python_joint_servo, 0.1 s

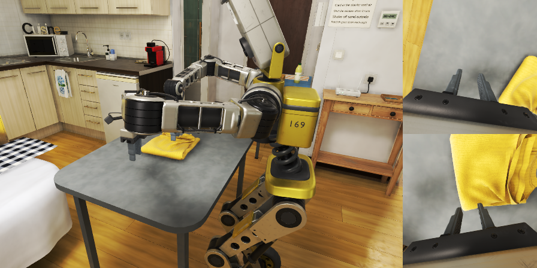R joints 100 18 -102 101 -82 80 -102, 396 -19 104, -1 0 -100, 6 -100 0, 35. L joints 102 41 -106 100 -85 78 62, 469 178 103, 6 -1 -100, 9 -100 1, 37. Torso joints 341. Base. Camera 11 862 545, 27 -87 -41, -95 -30 2
right.servo_j([1.748, 0.315, -1.777, 1.766, -1.426, 1.397, -1.779])
right.gripper.move(0.035)
left.servo_j([1.779, 0.724, -1.857, 1.737, -1.485, 1.361, 1.083])
left.gripper.move(0.037)
torso.move(0.341)
base.move(0.000, 0.000, 0.000)

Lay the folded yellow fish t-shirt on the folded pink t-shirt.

right.servo_j([1.729, 0.311, -1.778, 1.606, -1.401, 1.434, -1.890])
left.servo_j([1.790, 0.803, -1.858, 1.896, -1.528, 1.338, 1.108])
base.move(0.000, 0.000, -0.001)
